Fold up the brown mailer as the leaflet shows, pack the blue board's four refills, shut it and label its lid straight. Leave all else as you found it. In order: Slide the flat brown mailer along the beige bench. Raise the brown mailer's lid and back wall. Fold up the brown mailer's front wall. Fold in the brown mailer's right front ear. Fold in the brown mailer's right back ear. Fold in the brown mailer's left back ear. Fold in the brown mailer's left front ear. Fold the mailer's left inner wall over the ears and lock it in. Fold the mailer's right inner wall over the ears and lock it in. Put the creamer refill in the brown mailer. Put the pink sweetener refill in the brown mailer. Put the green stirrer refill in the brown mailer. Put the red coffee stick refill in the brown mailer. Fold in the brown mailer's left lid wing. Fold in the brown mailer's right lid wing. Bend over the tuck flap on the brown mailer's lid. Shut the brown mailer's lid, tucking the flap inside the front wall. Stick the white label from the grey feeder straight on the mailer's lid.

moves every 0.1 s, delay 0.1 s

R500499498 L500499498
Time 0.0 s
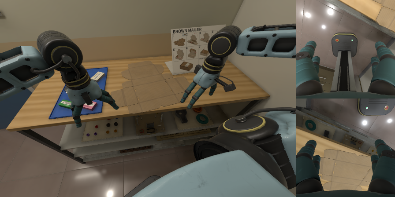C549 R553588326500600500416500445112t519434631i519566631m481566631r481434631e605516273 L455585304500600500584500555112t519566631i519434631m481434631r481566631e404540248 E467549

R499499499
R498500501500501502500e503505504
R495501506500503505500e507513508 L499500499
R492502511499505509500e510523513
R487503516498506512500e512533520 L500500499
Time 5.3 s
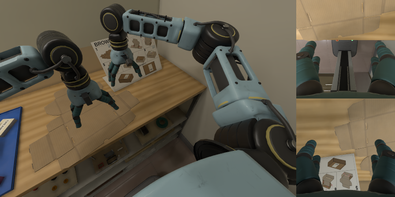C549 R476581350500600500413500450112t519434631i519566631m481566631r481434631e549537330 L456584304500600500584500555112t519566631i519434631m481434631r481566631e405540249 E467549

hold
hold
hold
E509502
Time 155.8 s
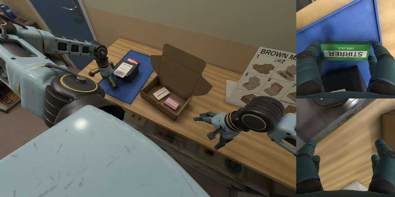C558 R566618282493599512451487586112t518434631i519566631m481566631r481434631e611553212 L442634364500600500436500577104t519561633i519441634m481441634r481560634e408537311 E547557

L500466498t500504498i500495498m500495498r500504498
L500473498t500504498i500495498m500495498r500505498
L500484499i500496498m500496498
Lr500503499
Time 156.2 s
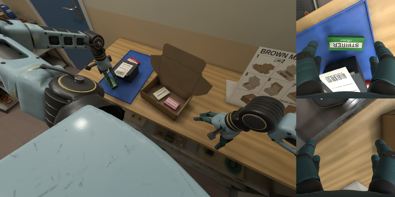C558 R566618282493599512451487586112t518434631i519566631m481566631r481434631e611553212 L442623364500600500436500577112t519565632i519436632m481436632r481564632e406535306 E547557

Lt500501500i500498499
hold
Lm500499500
L500501499
L500508499500501500500
L500516499t500499500i500501500m500502500r500499500
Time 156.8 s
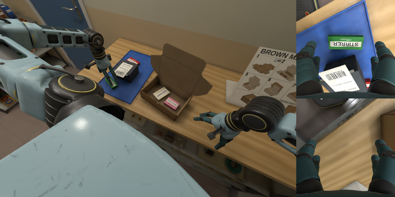C558 R566618282493599512451487586112t518434631i519566631m481566631r481434631e611553212 L442622364500600500436500577112t519566631i519434631m481434631r481566632e405534306 E547557

L500522499t500495501i500507502m500508502r500493502
L500524499t500498500i500502500m500502500r500498500
L500522499t500498500i500504501m500504501r500496501
L499519499t500500499i500499499m500499499r500501499
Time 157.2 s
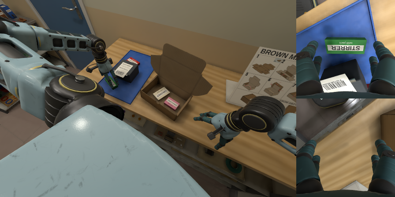C558 R566618282493599512451487586112t518434631i519566631m481566631r481434631e611553212 L442630365500600499437500577109t519563632i519438632m481438632r481562632e407536309 E547557

L500516499t500498501i500503501m500503501r500497501
L500514498t500501499i500498499m500498499r500502499
L500509498t500497501i500504501m500504501r500496501
Lt500494501i500510502m500509502r500491502
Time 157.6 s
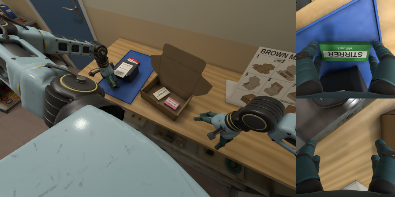C558 R566618282493599512451487586112t518434631i519566631m481566631r481434631e611553212 L442636365500600499437500578107t519562632i519439632m481439632r481561632e408538312 E547557

Lt500501499i500499499m500498499r500502499
Lt500498499i500498499m500498499r500502499
Lt500501500i500500499m500500499r500499500
Lt500495502i500508502m500508502r500491502
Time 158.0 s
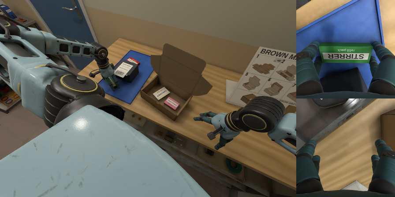C558 R566618282493599512451487586112t518434631i519566631m481566631r481434631e611553212 L442637365500600500437500577103t519559631i519440632m481440632r481561632e408538312 E547557

Lt500491502i500515503m500515503r500485503
Li500513502m500513502r500487502
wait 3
Lt500497501i500505501m500505501r500494501
Lt500501500i500500501m500500501r500500501
Lt500502500i500498500m500498500r500502500
Lt500504500i500496500m500496500r500504500
Lt500504500i500496500
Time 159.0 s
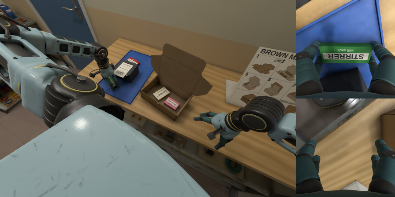C558 R566618282493599512451487586112t518434631i519566631m481566631r481434631e611553212 L442637365500600500437500577100t519559632i519442633m481442633r481559633e408538312 E547557

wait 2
Lr500501501
L500495499
L500489499
L500478499m500499500
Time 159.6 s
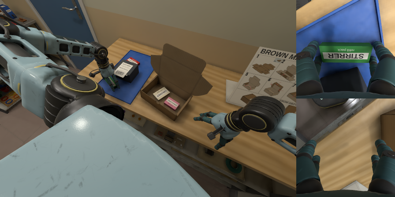C558 R566618282493599512451487586112t518434631i519566631m481566631r481434631e611553212 L442637365500600500437500577108t519562632i519439633m481439633r481562633e408538312 E547557

L500468499t500502500i500498500m500497500r500502499e494494488
L500465498t500503499i500497499m500496499r500503498e493494486
L500470498i500497499r500503498
L500479498t500502499i500497499m500498499
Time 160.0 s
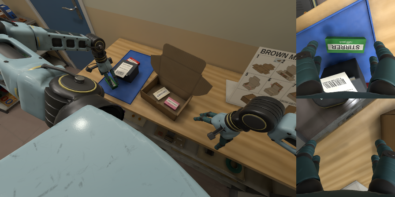C558 R566618282493599512451487586112t518434631i519566631m481566631r481434631e611553212 L442626365500600500437500577112t519564632i519437632m481436632r481564632e406536308 E547557

L500489499m500498499r500502499
hold
hold
hold
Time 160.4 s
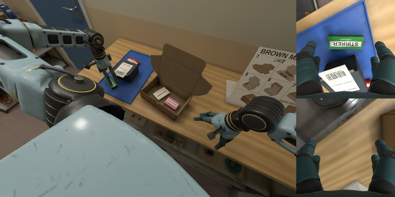C558 R566618282493599512451487586112t518434631i519566631m481566631r481434631e611553212 L442623365500600500437500577112t519566631i519434631m481434631r481566631e405534306 E547557

L500508499
L500516499
L500522499
L499524499
L499523499
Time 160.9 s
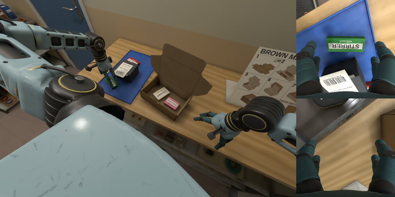C558 R566618282493599512451487586112t518434631i519566631m481566631r481434631e611553212 L442627365500600499437500577112t519566631i519434631m481434631r481566631e406536308 E547557

L499520498
L501516498
L500513498
L500508499
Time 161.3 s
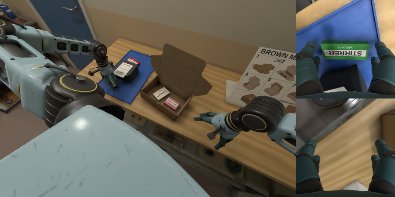C558 R566618282493599512451487586112t518434631i519566631m481566631r481434631e611553212 L442635365500600499437500577112t519566631i519434631m481434631r481566631e408538311 E547557

hold
hold
Lt500495500i500505500m500505500r500495500
hold
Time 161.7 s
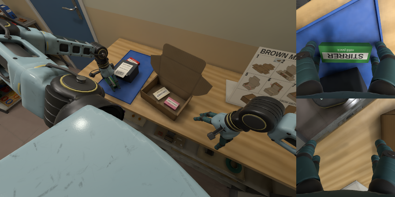C558 R566618282493599512451487586112t518434631i519566631m481566631r481434631e611553212 L442637365500600500437500577112t519566631i519434631m481434631r481566631e408538312 E547557

Lt500494501m500505500
L500500498t500493501i500503500m500504500r500496500
Lt500495500i500504500m500505500r500496500
Lt500496500m500504500r500496500
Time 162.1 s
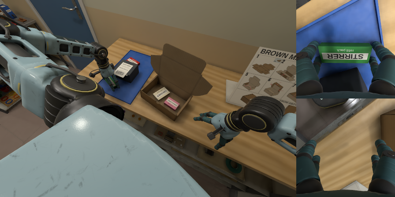C558 R566618282493599512451487586112t518434631i519566631m481566631r481434631e611553212 L442638365500600500437500577102t519558631i519440632m481441631r481559632e408538312 E547557

Li500503500m500504500r500496500
L500499499t500499500i500499500m500501500r500500499
Lt500496501i500505501m500507501r500495501
Lt500492501i500511502m500512502r500489502
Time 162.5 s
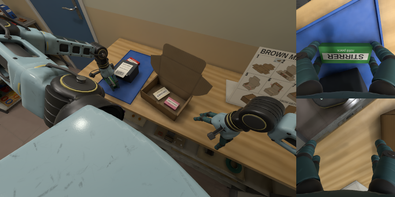C558 R566618282493599512451487586112t518434631i519566631m481566631r481434631e611553212 L442638365500600500437500577099t519557631i519441631m481442631r481557631e408538312 E547557

Lt500490502i500515503m500516503r500485503
Li500514502
Li500513502r500487502
Lm500514502
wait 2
L500491499
L500482499
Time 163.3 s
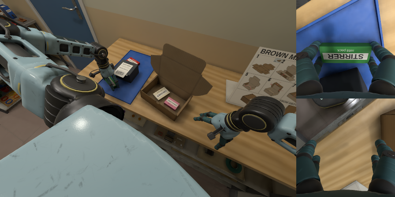C558 R566618282493599512451487586112t518434631i519566631m481566631r481434631e611553212 L442638365500600500437500577095t519555632i519444632m481444632r481555632e408538312 E547557

L500466499
L501455498e492491483
L507450496e493492484
L515453493500501500500e495495488
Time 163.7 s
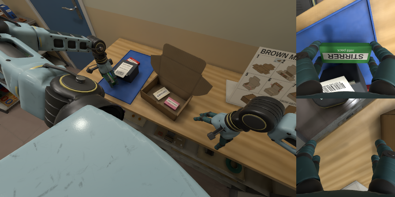C558 R566618282493599512451487586112t518434631i519566631m481566631r481434631e611553212 L442628365500600500437500577095t519555632i519444632m481444632r481555632e406535308 E547557

L530465488
L545478483
L558489478
L565496475
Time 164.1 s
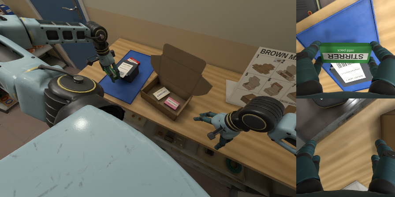C558 R566618283493599512451487586112t518434631i519566631m481566631r481434631e611553212 L451614362500600500437500578095t519555632i519444632m481444632r481555632e406534306 E547557

L568499474500501499500
L568500474
L568499473
L568499473
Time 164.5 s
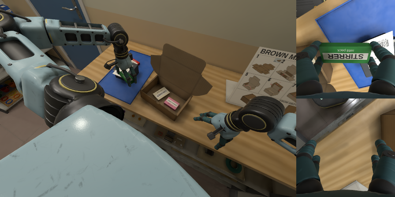C558 R566618282493599512451487586112t518434631i519566631m481566631r481434631e611553212 L475613353499600500438499578095t519555632i519444632m481444632r481555632e411539316 E547557

L569499473
L569500474500501499500
L568500474e557541534
L566500474e560536528
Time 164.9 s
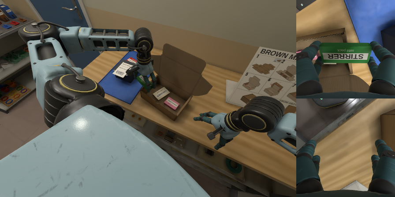C558 R566618282493599512451487586112t518434631i519566631m481566631r481434631e611553212 L500613344499600500438500579095t519555632i519444632m481444632r481555632e425553331 E547557

L558504477e558529520
L548509480e549522513
L531512486
L516513492500501499500
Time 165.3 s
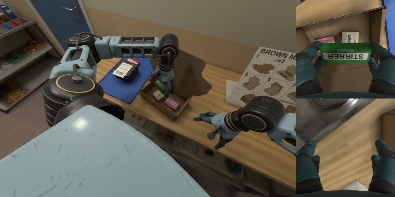C558 R565618282493599512451487586112t518434631i519566631m481566631r481434631e610553212 L521615336499600500438500579095t519555632i519444632m481444632r481555632e445565339 E547557

L505509497
L501504498
hold
hold
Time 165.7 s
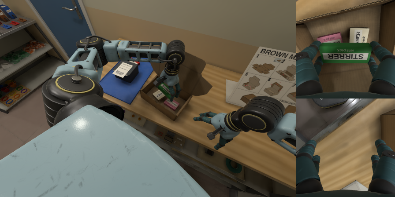C558 R565618282493599512451487586112t518434631i519566631m481566631r481434631e610553212 L525619335500600500439500579095t519555632i519444632m481444632r481555632e449567340 E547557

L500508499
L499518499
L499525499
L499527499
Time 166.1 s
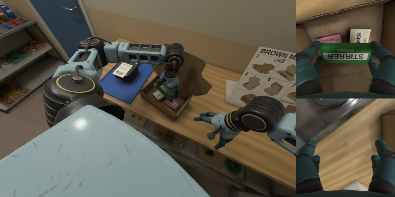C558 R565618282493599512451487586112t518434631i519566631m481566631r481434631e610553212 L525623335500600500439500579095t519555632i519444632m481444632r481555632e449568340 E547557

L499523499
L500518498
L500513498
L500511499t500494501i500509502m500510502r500490502
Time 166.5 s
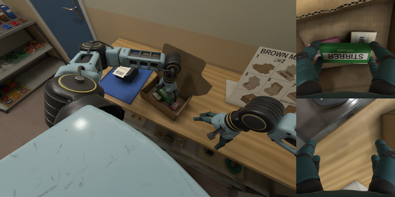C558 R565618282493599512451487586112t518434631i519566631m481566631r481434631e610553212 L525631335500600500439500579095t519555632i519444632m481444632r481555632e449570339 E547557

Lt500498501i500503501m500503501r500497501
Lt500501500i500499500m500499500r500501500
Lt500503500i500497500m500497500r500503500
Lt500505500i500495500m500496500r500505500
Lt500509500i500493500m500492500r500509500
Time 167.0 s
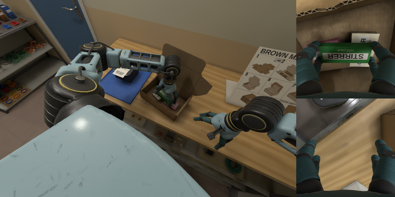C558 R565618282493599512451487586112t518434631i519566631m481566631r481434631e610553212 L525633335500600500439500579099t519557632i519442632m481442632r481557632e449571338 E547557

hold
Li500496499r500504499
hold
hold
L500492498
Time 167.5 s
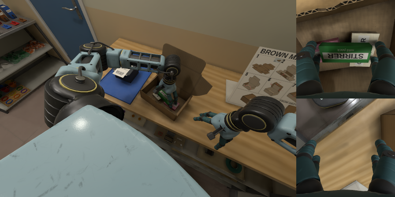C558 R565618282493599512451487586112t518434631i519566631m481566631r481434631e610553212 L525633335500600500439500579112t519566632i519434631m481434631r481566631e449571339 E547557

L500482498
L499468499
L496458501
L488456506500499500500
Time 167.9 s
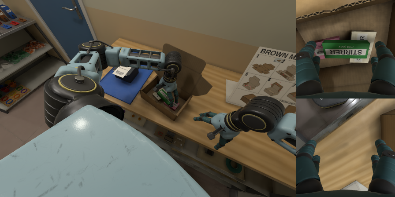C558 R565618282493599512451487586112t518434631i519566631m481566631r481434631e610553212 L525628335500600500439500579112t519566632i519434631m481434631r481566631e449570339 E547557

L477463512500498501500t500499500
L461476521500497501500
L449488528500497501500
L441495533500497500500
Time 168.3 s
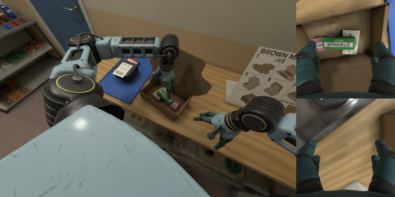C558 R565618282493599512451486586112t518434631i519566631m481566631r481434631e610553212 L518614339500600500438500578112t519565632i519434631m481434631r481566631e441563338 E547557

L439498535500496500500i500502501m500502500r500498501
L444499540500496500500i500501500m500501499r500499500
L451499545500496501500
L462499554500496501500
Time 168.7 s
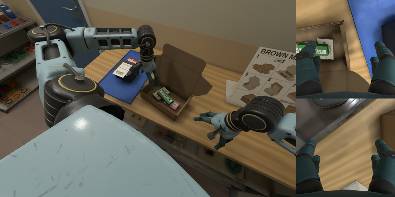C558 R565618282493599512451486586112t518434631i519566631m481566631r481434631e611553212 L497613352501600500434501575112t519565632i519435631m481435631r481565631e424552330 E547557

L471499560501496501500i500501501m500502501r500499501
L477500565501496501500i500500499m500500501r500501500
L480500567501496501500i500500499r500501500
L481499568501496500500i500500499m500499500
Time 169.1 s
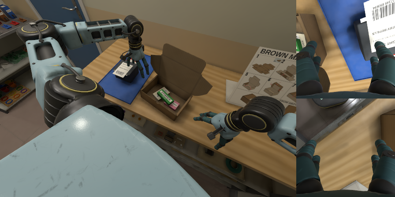C558 R566618282493599512451486586112t518434631i519566631m481566631r481434631e611553212 L485613373500600499431501572112t519565632i519435631m481436631r481565631e423551329 E547557

L482499568501496500500i500501501r500499500
L482501567502496501500t500496501i500507503m500506502r500494502e541517520
L483504562502496501500t500500499i500500501m500499500r500501500e548514521
L487512550502497501500t500498501i500505502m500504502r500496502e548510518
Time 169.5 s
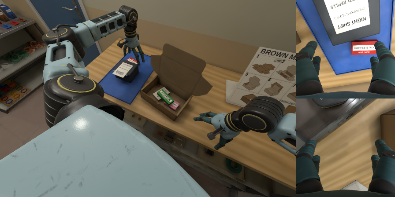C558 R566618282493599512451487586112t518434631i519566631m481566631r481434631e611553212 L478613398501600498427502568111t519564632i519437632m481436632r481564632e433558336 E547557

L491519536t500501499i500497499m500498499r500502499
L496521520502499501500
L499519508t500501499
L501512501i500498499m500499499
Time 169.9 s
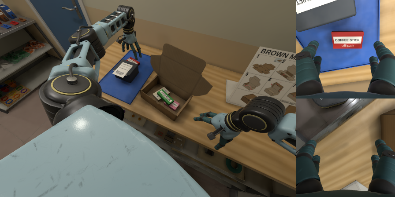C558 R565618282493599512451487586112t518434631i519566631m481566631r481434631e610553211 L473619413501600499425501566110t519564631i519437632m481436632r481563632e448561340 E547557

hold
L501501498
hold
hold
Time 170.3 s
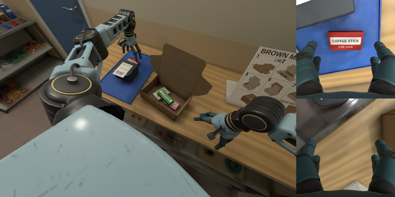C558 R565618282493599512451487586112t518434631i519566631m481566631r481434631e611553212 L473622414500600500425500566112t519564631i519436631m481436631r481564631e450562341 E547557

L501492498500501500500
L500485498500504500500
L500480498500512500500
L499480497500521500500
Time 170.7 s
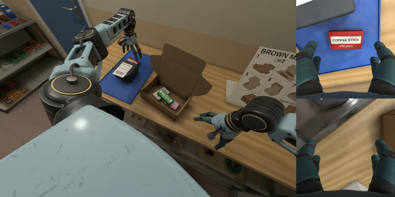C558 R565618282493599512451487586112t518434631i519566631m481566631r481434631e611553212 L473620414500600500426500567112t519564631i519436631m481436631r481564631e449561341 E547557

L500486498500531500500
L499493498500538500500
L500498498500542500500
L500498498500543500500
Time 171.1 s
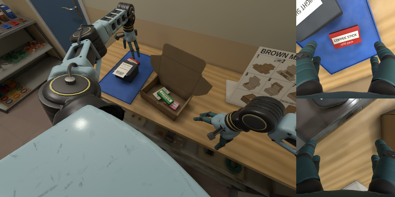C558 R565618282493599512451487586112t518434631i519566631m481566631r481434631e611553212 L473615414500600500453500588112t519564631i519436631m481436631r481564631e449559341 E547557

L499498498500544500500
L499499498501544500500
L499499497501544500500
L500499497500543500500
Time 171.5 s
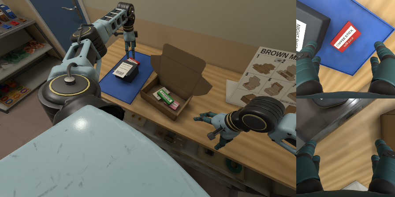C558 R565618282493599512451487586112t518434631i519566631m481566631r481434631e611553212 L473615414500600500506500600112t519564631i519436631m481436631r481564631e449559341 E547557

L500499498500543500500
L500499498500544500500
L499499498500544500500
L499499498500544500500
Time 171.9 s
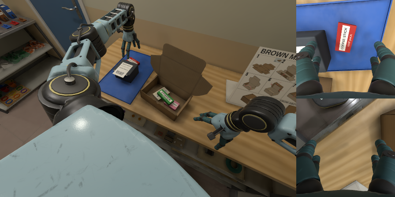C558 R565618282493599512451487586112t518434631i519566631m481566631r481434631e611553212 L473615414500600500557500582112t519564631i519436631m481436631r481564631e448559341 E547557

L499499498500543500500
L500499497501543500500
L500499497501543500500
L499499497500544500500
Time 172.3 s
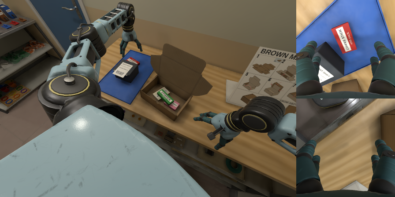C558 R565618282493599512451487586112t518434631i519566631m481566631r481434631e611553212 L473615414500600500591500541112t519564631i519436631m481436631r481564631e448559341 E547557

L499498498500544500500
L499498498500544500500
L500499498500543500500
L499500498500542500500
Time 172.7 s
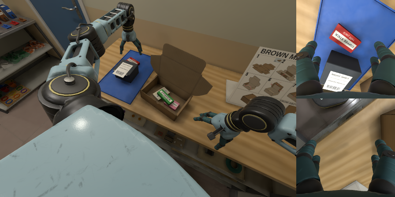C558 R565618282493599512451487586112t518434631i519566631m481566631r481434631e611553212 L473615413500600500599500487112t519564631i519436631m481436631r481564631e447559341 E547557

L499506498500538500500
L499512498500531500500
L500517498500521500500
L500517498500512500500
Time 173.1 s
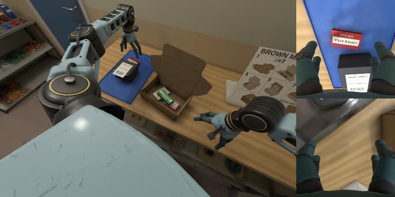C558 R565618282493599512451487586112t518434631i519566631m481566631r481434631e611553212 L472618413500600500582500443112t519564631i519436631m481436631r481564631e447559341 E547557

L500512498
hold
hold
hold
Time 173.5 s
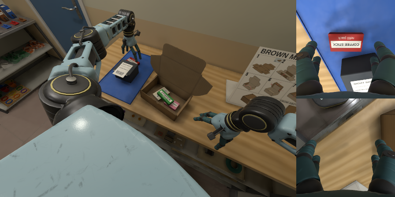C558 R565618282493599512451487586112t518434631i519566631m481566631r481434631e611553212 L472623413499600500576500434112t519564631i519436631m481436631r481564631e448561341 E547557

hold
hold
hold
L500498497
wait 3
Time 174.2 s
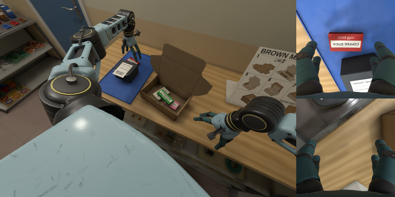C558 R565618282493599512451487586112t518434631i519566631m481566631r481434631e611553212 L472622413500600500576500435112t519564631i519436631m481436631r481564631e448561340 E547557

L500507498
L500516498
L500522497
L500524497t500501500i500499500m500499500r500501500
L500522497
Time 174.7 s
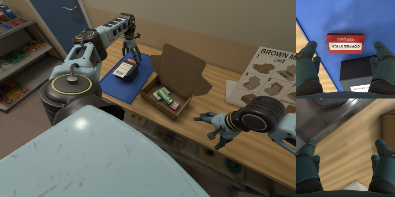C558 R565618282493599512451487586112t518434631i519566631m481566631r481434631e611553212 L472627413499600500576500435112t519564631i519436631m481436631r481564631e449562340 E547557

L501520498
L500516498
L500513498
L500508498
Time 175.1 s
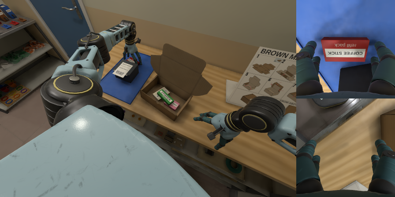C558 R565618282493599512451487586112t518434631i519566631m481566631r481434631e611553212 L473635413499600500576500435112t519565631i519434631m481434631r481566631e451565340 E547557

hold
hold
Lt500495500i500505500m500505500r500495500
hold
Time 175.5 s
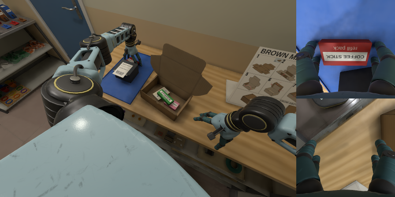C558 R565618282493599512451487586112t518434631i519566631m481566631r481434631e611553212 L473637413500600500576500435112t519565631i519434631m481434631r481566631e452566340 E547557

Lt500495500i500504500m500505500
Lt500495500i500504500m500504500r500496500
Lt500495500i500504500m500504500r500496500
Lt500495500i500504500m500504500r500496500
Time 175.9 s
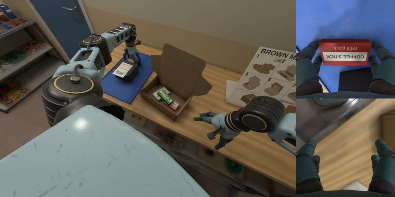C558 R565618282493599512451487586112t518434631i519566631m481566631r481434631e611553212 L473637413499600500576500435102t519558631i519440631m481441631r481560631e452566340 E547557

Lt500495500i500504500m500504500r500496500
Lt500495500i500504500m500504500r500496500
Lt499500500i500501500m500499500r500496500
Lt500501500i500499500r500496500
